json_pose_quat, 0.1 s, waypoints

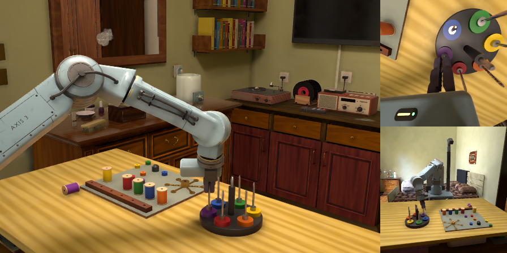R 705 -151 97, 26 22 -94, 67 -74 2, 4. Base. Camera -86 -806 527, 71 66 -25, 68 -73 1
{"arm": {"position": [0.705, -0.151, 0.097], "rotation": [0.054, -0.919, -0.354, -0.164], "gripper": 0.004}, "base": [0.000, 0.000, 0.000]}

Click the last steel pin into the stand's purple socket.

{"arm": {"position": [0.705, -0.151, 0.083], "rotation": [0.056, -0.919, -0.354, -0.163], "gripper": 0.000}}
